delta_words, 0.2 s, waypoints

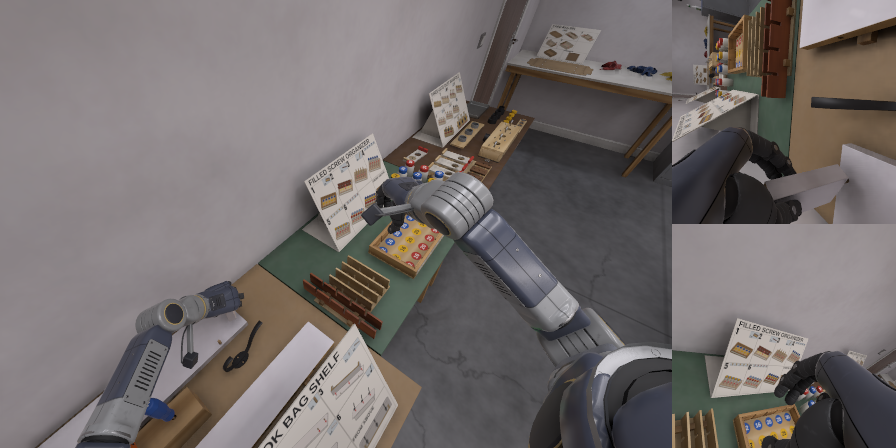R 111 422 437, -5 97 25, -19 -25 95, 40, tips 15 20 125, 24 74 125, 7 74 125, -10 40 66, -22 39 60. L -309 726 405, -33 79 51, -90 -11 -41, 15, tips 15 -32 125, 24 -62 125, 8 -61 124, -10 -43 55, -22 -42 51. Base. Camera 1706, 0 71 70, 100 0 0

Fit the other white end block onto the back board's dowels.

R right 1 cw 1t500501500i499501500m500501500r500500500l500500500 L down 2 tipaway 1 ccw 2 tipright 1 close 15t508462481i497516494m497521489r500501501l501501501 B500500500
